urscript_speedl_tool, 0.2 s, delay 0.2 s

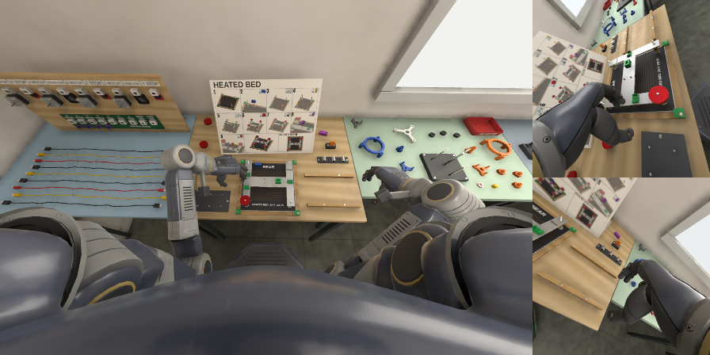R 340 532 227, 0 100 0, 0 0 100, 67, tips 15 5 124, 24 87 125, 6 88 125, -10 40 66, -21 40 59. L -123 602 294, 0 100 0, -90 0 -44, 53, tips 15 -13 124, 24 -80 125, 6 -81 125, -10 -40 66, -21 -40 59. Base. Head 0 63. Camera 685, 0 89 45, 100 0 0

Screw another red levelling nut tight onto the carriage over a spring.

speedl(in_tool([0.000, 0.000, 0.000, 0.00, 0.00, 0.00]), a=5) # right
rq_move(77) # right
set_thumb([0.000, 0.000, 0.000]) # right
set_index([0.000, 0.000, 0.000]) # right
set_middle([0.000, 0.000, 0.000]) # right
set_ring([0.000, 0.000, 0.000]) # right
set_little([0.000, 0.000, 0.000]) # right
speedl(in_tool([-0.190, -0.009, 0.047, 0.01, 0.03, -0.62]), a=5) # left
rq_move(115) # left
set_thumb([0.000, 0.000, 0.000]) # left
set_index([0.000, 0.000, 0.000]) # left
set_middle([0.000, 0.000, 0.000]) # left
set_ring([0.000, 0.000, 0.000]) # left
set_little([0.000, 0.000, 0.000]) # left
set_base([0.000, 0.000, 0.00])
set_head([0.00, 0.00])
